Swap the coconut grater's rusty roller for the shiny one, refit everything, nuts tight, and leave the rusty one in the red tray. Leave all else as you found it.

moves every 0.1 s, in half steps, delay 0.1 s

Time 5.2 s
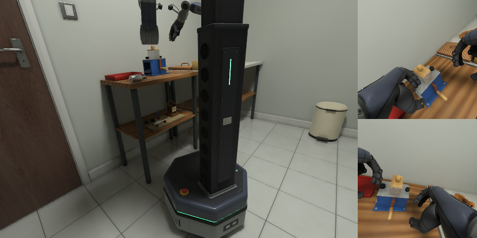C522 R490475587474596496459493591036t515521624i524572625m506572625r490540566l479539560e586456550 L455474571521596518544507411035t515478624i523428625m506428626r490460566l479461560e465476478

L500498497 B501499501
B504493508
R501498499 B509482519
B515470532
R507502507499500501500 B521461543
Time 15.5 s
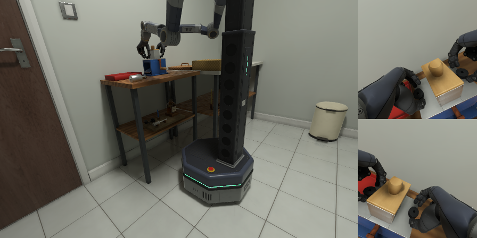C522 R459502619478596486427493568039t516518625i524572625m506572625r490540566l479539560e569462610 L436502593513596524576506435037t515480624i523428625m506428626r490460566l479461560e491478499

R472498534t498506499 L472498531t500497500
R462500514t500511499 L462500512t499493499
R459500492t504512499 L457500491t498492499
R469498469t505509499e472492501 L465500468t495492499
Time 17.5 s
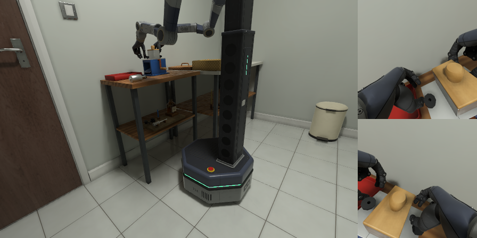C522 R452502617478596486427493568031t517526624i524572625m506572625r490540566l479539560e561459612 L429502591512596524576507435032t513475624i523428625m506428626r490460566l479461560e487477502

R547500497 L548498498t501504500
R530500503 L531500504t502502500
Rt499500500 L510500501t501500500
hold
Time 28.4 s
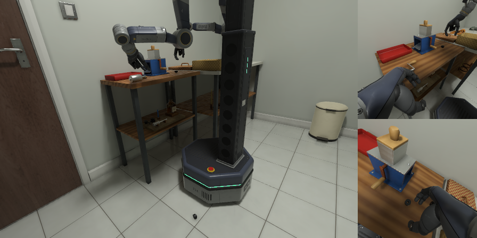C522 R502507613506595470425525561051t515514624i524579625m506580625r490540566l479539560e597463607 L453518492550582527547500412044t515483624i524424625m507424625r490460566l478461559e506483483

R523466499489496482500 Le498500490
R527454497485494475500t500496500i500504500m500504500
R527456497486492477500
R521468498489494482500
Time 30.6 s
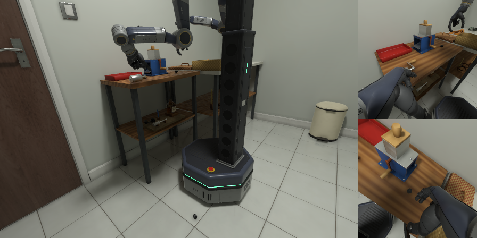C522 R509497612527588460429546554059t515510624i524584625m506584625r490540566l479539560e591454617 L453518491551582527546500411072t515512623i518394624m505456580r490460566l478461559e506483480

hold
B496501500
B487502500
B477503500
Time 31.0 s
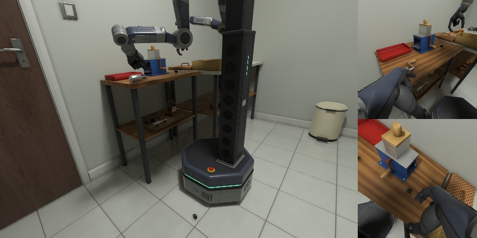C522 R509497612527587460429546553059t515510624i524584625m506584625r490540566l479539560e592454616 L454518490552582526546500411071t515512623i515395624m506456574r490460566l478461559e506483480

B467505500
B457506500
B449507500
B443508500
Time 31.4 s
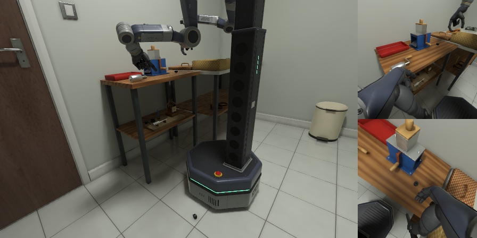C522 R520497599527588460429546554059t515510624i524584625m506584625r490540566l479539560e601454605 L465518478551582526546500411071t515512623i515395624m506456574r490460566l478461559e516483469

B439509500
B436510500
B435510500
B435510500
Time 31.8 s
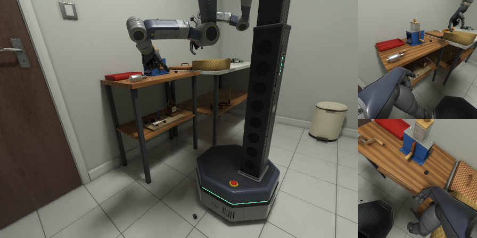C522 R538497578527588460429546554059t515510624i524584625m506584625r490540566l479539560e618454585 L482518456551582526546500411071t515512623i515395624m506456574r490460566l478461559e533483449

B437509500
B441508500
B446508500
B453507500
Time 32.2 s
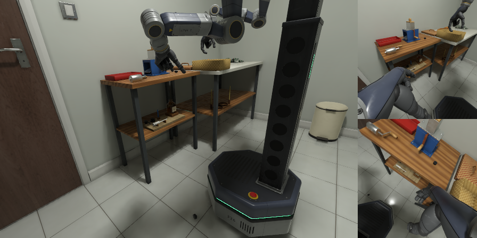C522 R556496557527588460429546554059t515510624i524584625m506584625r490540566l479539560e636454564 L500518435551582527546500411071t515512623i515395624m506456574r490460566l478461559e551483427

B461506500
B470504500
B480503500
B491501500
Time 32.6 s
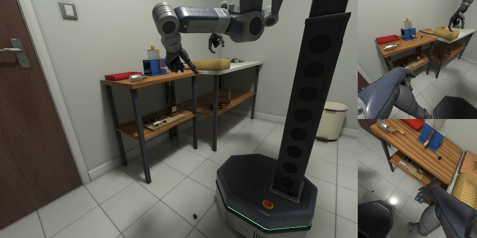C522 R567496544527588460429546554059t515510624i524584625m506584625r490540566l479539560e648454550 L511518422551582527546500411071t515512623i515395624m506456574r490460566l478461559e563483413

hold
hold
hold
hold
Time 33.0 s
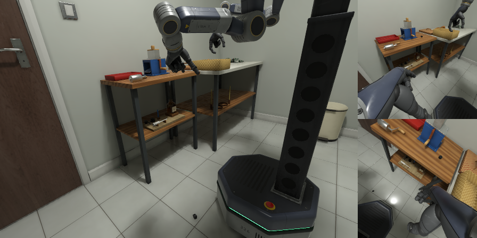C522 R567497544527588460429546554059t515510624i524584625m506584625r490540566l479539560e649454548 L511518423551582526546500411071t515512623i515395624m506456574r490460566l478461559e564483412

hold
hold
hold
hold
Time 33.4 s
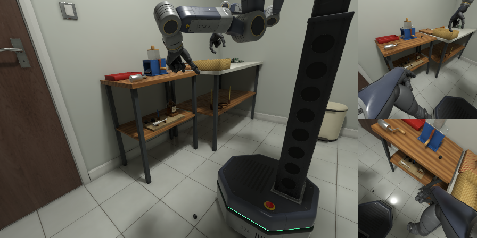C522 R567496544527588460429546554059t515510624i524584625m506584625r490540566l479539560e650454548 L512518422551582527546500411071t515512623i515395624m506456574r490460566l478461559e564483412

hold
hold
hold
R503502497 L503502497
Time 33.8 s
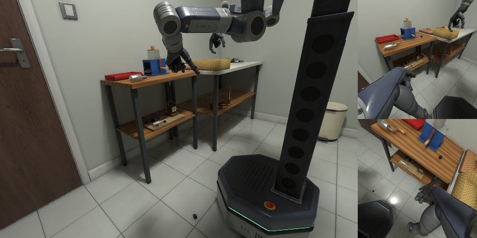C522 R567497544527588460429546554059t515510624i524584625m506584625r490540566l479539560e650454548 L511518422551582526546500411071t515512623i515395624m506456574r490460566l478461559e564483412

R501508499e500510500 L501508499e500510500
R501516499e499518501 L501516499e500518500
R501522499e499522501 L501522499e500524500
R501526499e499528501 L501526499e500528500
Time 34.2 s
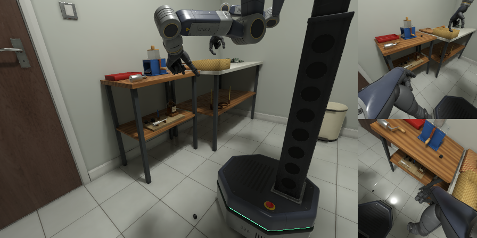C522 R567499544527588460429546554059t515510624i524584625m506584625r490540566l479539560e650456548 L511521422551582527546500411071t515512623i515395624m506456574r490460566l478461559e564485412

R501532499e499534501 L501534499e500536500
R501538499e499540501 L501540499e500540500
R501544499e499542499 L500544500e500542500
R501550499e500546497 L500548500e500540500
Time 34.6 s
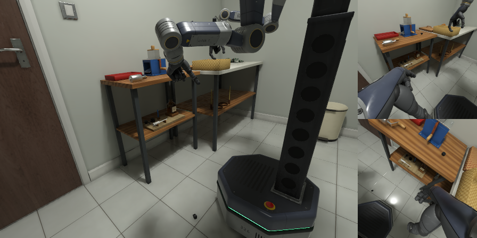C522 R567508544527588460429546554059t515510624i524584625m506584625r490540566l479539560e650464548 L511529422551582527546500411071t515512623i515395624m506456574r490460566l478461559e564493412

R501550499e500544497 L501550499e500540500
R501542499e500542500 L501542499e500540500
R503536500e499540501 L501536499e500540500
R503536500e499540501 L501536499e500540500
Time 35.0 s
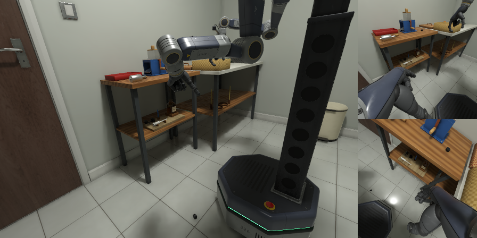C522 R567518544527588460429546554059t515510624i524584625m506584625r490540566l479539560e650473547 L511539422551582527546500411071t515512623i515395624m506456574r490460566l478461559e564502412

R501538499e499540501 L503540500e500540500
R501540499e497540500 L503540500e500540500
R501540499e497540500 L501540499e500540500
R501538499e499540501 L501538499e500540500
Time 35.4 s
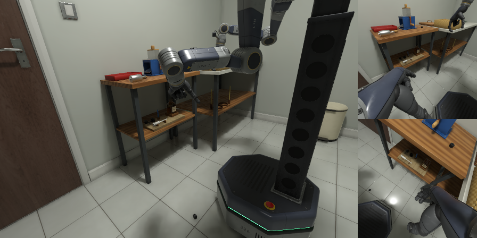C522 R567527544527588460429546554059t515510624i524584625m506584625r490540566l479539560e650482547 L512548422551582527546500411071t515512623i515395624m506456574r490460566l478461559e564511412

R501540499e499540501 L501540499e500540500
R500540500e499540501 L501540499e500540500
R500538500e497540500 L501538499e500540500
R501536499e499540501 L500538500e499540501
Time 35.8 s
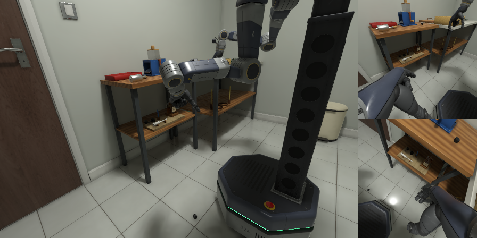C522 R567536544527588460429546554059t515510624i524584625m506584625r490540566l479539560e650491547 L512557422551582527546500411071t515512623i515395624m506456574r490460566l478461559e564520412

R501540499e500542500 L500540500e499540501
R501540499e500540500 L501540499e500540500
R501538499e500540500 L501540499e500540500
R501538499e499540501 L501538499e500540500
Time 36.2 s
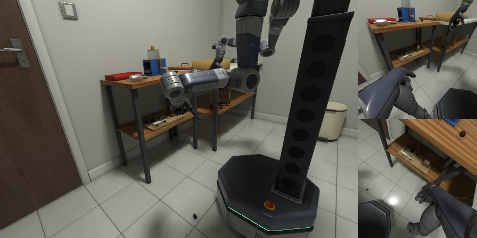C522 R567545544527588460429546554059t515510624i524584625m506584625r490540566l479539560e650500547 L512566422551582526546500411071t515512623i515395624m506456574r490460566l478461559e564529412

R501538499e499540501 L501538499e500540500
R501540499e500540500 L501540499e500540500
R501540499e500540500 L501540499e500540500
R501540499e499540501 L500540500e500540500
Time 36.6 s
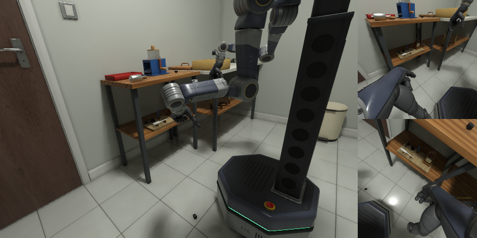C522 R567554544527588460429546554059t515510624i524584625m506584625r490540566l479539560e650509547 L512575422551582527546500411071t515512623i515395624m506456574r490460566l478461559e564538412

R500538500e499540501 L500538500e500540500
R500540500e500540500 L501540499e500540500
R501538499e500540500 L501538499e500540500
R501538499e500540500 L501540499e500540500
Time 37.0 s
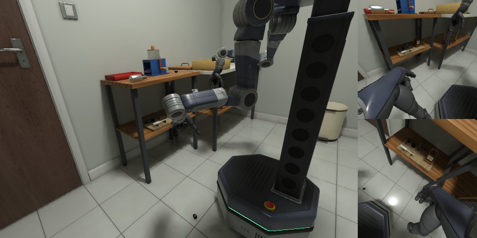C522 R567563544527588460429546554059t515510624i524584625m506584625r490540566l479539560e650518547 L512584422551582526546500411071t515512623i515395624m506456574r490460566l478461559e564546412

R501538499e500540500 L501538499e500540500
R501538499e500540500 L501538499e500540500
R501538499e500540500 L500538500e500540500
R500538500e499540501 L500540500e500540500
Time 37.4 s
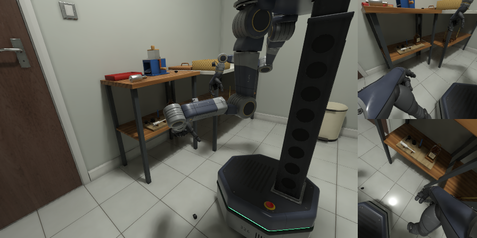C522 R567571544527588460429546554059t515510624i524584625m506584625r490540566l479539560e650527547 L512593422551582527546500411071t515512623i515395624m506456574r490460566l478461559e564555412

R500538500e499540501 L500538500e500540500
R501538499e500540500 L501538499e500540500
R501540499e500540500 L501540499e500540500
R501540499e500540500 L501542499e500540500
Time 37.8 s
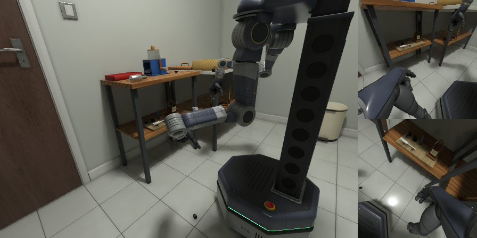C522 R567580544527588460429546554059t515510624i524584625m506584625r490540566l479539560e650536547 L512602422551582527546500411071t515512623i515395624m506456574r490460566l478461559e564564412

R503540500e500540500 L501540499e500540500
R501538499e499540501 L500536500e500540500
R500536500e499540501 L500536500e500540500
R500534500e499538501 L501536499e500540500
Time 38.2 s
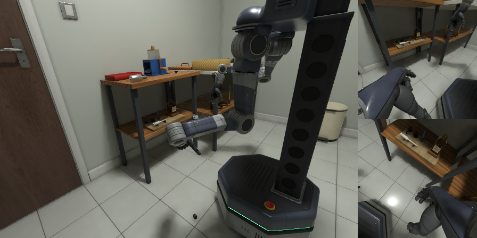C522 R567589544527588460429546554059t515510624i524584625m506584625r490540566l479539560e650545547 L511610422551582527546500411071t515512623i515395624m506456574r490460566l478461559e564573412

R501530499e499536504 L501532499e500540500
R501524499e499532504 L500524500e500536500
R501518499e499522501 L500518500e500524500
R501512499e499512501 L501512499e500512500
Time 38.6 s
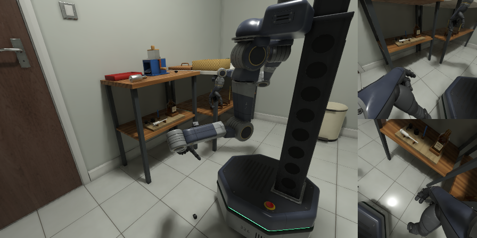C522 R567595544527588460429546554059t515510624i524584625m506584625r490540566l479539560e650553548 L512617422551582527546500411071t515512623i515395624m506456574r490460566l478461559e564582412

L501506499
hold
hold
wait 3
R500504500 L500504500
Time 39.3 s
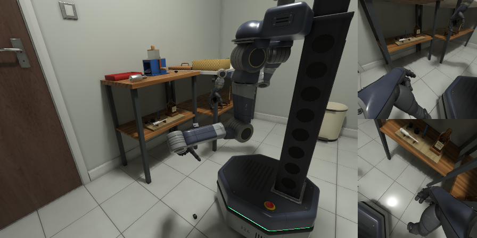C522 R567596544527588460429546554059t515510624i524584625m506584625r490540566l479539560e650554548 L512618422551582527546500411071t515512623i515395624m506456574r490460566l478461559e564583412

R500512500e500512500 L500512500e500512500
R501520499e499524501 L500522500e500524500
R501528499e499532501 L501528499e500532500
R500536500e500536500 L501534499e500536500
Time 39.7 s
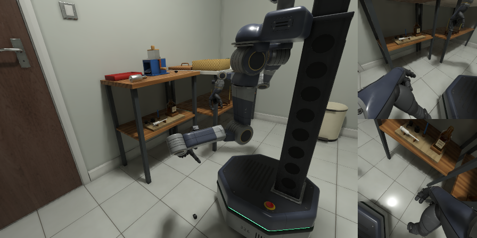C522 R567600544527588460429546554059t515510624i524584625m506584625r490540566l479539560e650557548 L511622422551582526546500411071t515512623i515395624m506456574r490460566l478461559e564586412

R500544500e500542497 L501544499e500540500
R501550499e501546496 L500552500e500540500
R501548499e500544497 L500548500e500540500
R501542499e500540500 L501542499e500540500
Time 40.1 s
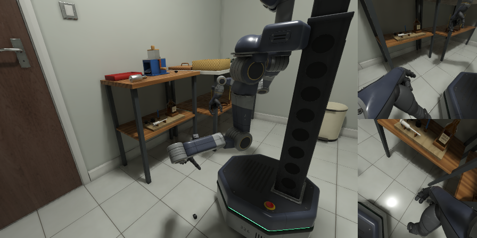C522 R567610544527588460429546553059t515510624i524584625m506584625r490540566l479539560e650566548 L511632422551581527546500411071t515512623i515395624m506456574r490460566l478461559e564594412

R500538500e500540500 L501538499e500540500
R500538500e500540500 L500538500e500540500
R501536499e499540501 L500538500e500540500
R501538499e500540500 L500540500e500540500
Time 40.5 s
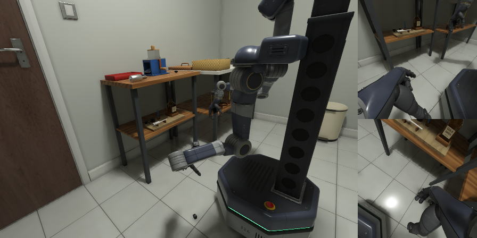C522 R567619544527588460429546554059t515510624i524584625m506584625r490540566l479539560e650575547 L511641422551582527546500411071t515512623i515395624m506456574r490460566l478461559e564603412

R500538500e500540500 L501538499e500540500
R500540500e500540500 L501540499e500540500
R500538500e500540500 L500538500e500540500
R501538499e500538500 L500538500e500540500
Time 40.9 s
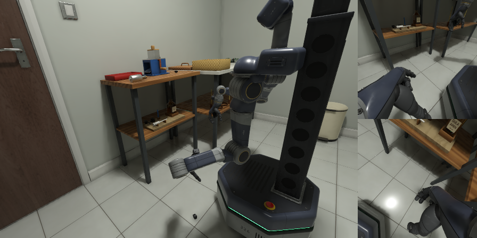C522 R567628544527588460429546554059t515510624i524584625m506584625r490540566l479539560e650584547 L512650422551582527546500411071t515512623i515395624m506456574r490460566l478461559e564612412

R501540499e500540500 L500540500e500540500
R500538500e500540500 L501540499e500540500
R500536500e499540501 L501536499e500540500
R501538499e500540500 L500538500e500540500
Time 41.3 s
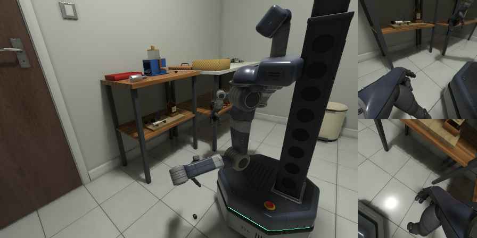C522 R567637544527588460429546554059t515510624i524584625m506584625r490540566l479539560e650592547 L512659422551582527546500411071t515512623i515395624m506456574r490460566l478461559e564621412

R501542499e500540500 L501540501e500540500
R500542500e500540500 L501540501e500540500
R500540500e500540500 L501540499e500540500
R500536500e500540500 L500538500e500540500
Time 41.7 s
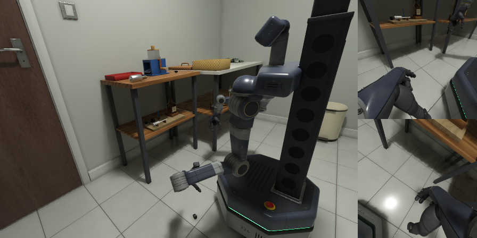C522 R567646544527588460429546554059t515510624i524584625m506584625r490540566l479539560e650601547 L512667422551582527546500411071t515512623i515395624m506456574r490460566l478461559e564630412

R501538499e500540500 L500540500e500540500
R501538499e500540500 L500540500e500540500
R500538500e500540500 L501538499e500540500
R500536500e499540501 L501536499e500540500
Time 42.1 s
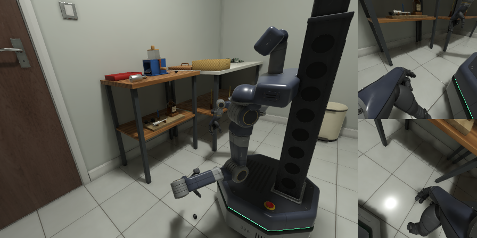C522 R567655544527588460429546554059t515510624i524584625m506584625r490540566l479539560e650610547 L512676422551582527546500411071t515512623i515395624m506456574r490460566l478461559e564639412

R500536500e499540501 L500536500e500540500
R500534500e500538503 L500534500e500540500
R501526499e499532504 L500526500e497538500
R501516499e500522503 L500516500e497526500
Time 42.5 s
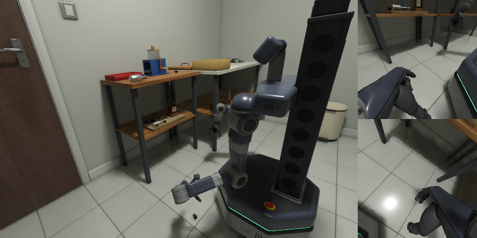C522 R567663544527588460429546554059t515510624i524584625m506584625r490540566l479539560e650619548 L512684422551582527546500411071t515512623i515395624m506456574r490460566l478461559e564648412

L500508500
R500502500
hold
hold
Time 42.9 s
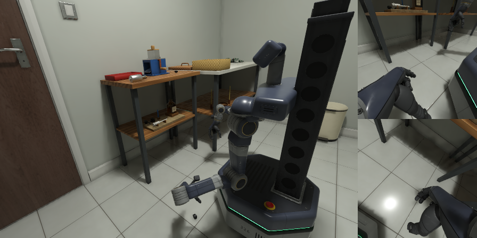C522 R567664544527588460429546554059t515510624i524584625m506584625r490540566l479539560e649621548 L512685422551582527546500411071t515512623i515395624m506456574r490460566l478461559e564651412

hold
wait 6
L497534497t500493502i500513502
L493570496t500489502i500518502
L491592498t500489501i500516501
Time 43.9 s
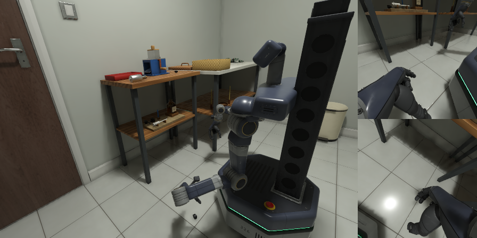C522 R567664544527588460429546554059t515510624i524584625m506584625r490540566l479539560e649622548 L511688422551582526546500411069t515511623i515398624m506456574r490460566l478461559e564651412

L490602496t500489500i500511500
L490604496t500491499i500511500
L490602496t500490500i500510500
L491590498t500489500i500505500
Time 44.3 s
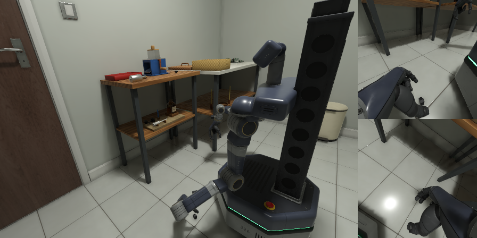C522 R567664544527588460429546554059t515510624i524584625m506584625r490540566l479539560e649622548 L509710421552581527546500411044t515496625i515417626m506456574r490460566l478461559e559650411

L494570497500500503500t500499500
L499538499t500497500i500506500m500500499
L500512500i500501500m500501500
Lt500496500m500500501
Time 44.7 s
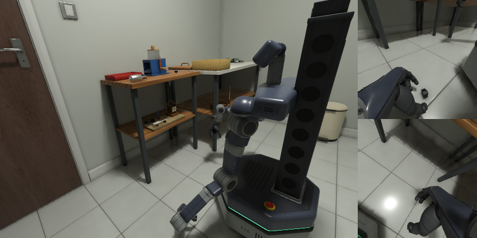C522 R567664544527588460429546554059t515510624i524584625m506584625r490540566l479539560e649622548 L508726421551581527546500411034t515490625i515424626m506456574r490460566l478461559e551649408

Lt500496500m500500501
L503502503t500499500i500501500
L507520510500496500500t500495499i500506499m500500499r500500499
L515538516500494500500t500497500i499500500r500500501
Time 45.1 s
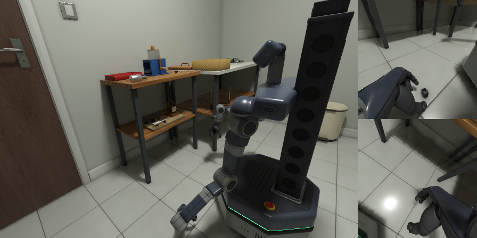C522 R567664544527588460429546554059t515510624i524584625m506584625r490540566l479539560e649622548 L508726421551582527546500411030t515485625i515424626m506456575r490460566l478461559e551649408

L518540516i500498500
L516530512t500497500i500503500r500500501
L509516505t500495500m500500501
L503504503501502501500
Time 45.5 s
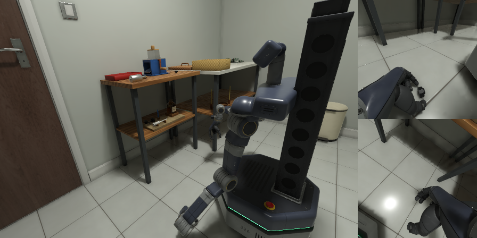C522 R567664544527588460429546554059t515510624i524584625m506584625r490540566l479539560e649622548 L511734424550582528549500413026t515482625i515425625m506456574r490460566l478461559e551649408

L500498500500500500500t500495500i500505500
Lt500496500
Lt500496500i500504500
L500500500501502501500t500496500i500505500
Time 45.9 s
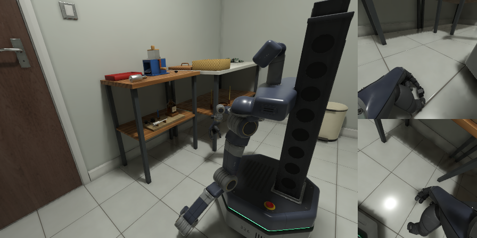C522 R567664544527588460429546554059t515510624i524584625m506584625r490540566l479539560e649622548 L511734424550582528548500413017t515476624i515432625m506457574r490460566l478461559e551649408

Lt500495500
Lt499497499i500503499
Lt500492498i501508498m500500497r500500498l501500499
Lt501487496i502513496r500500497l501500497
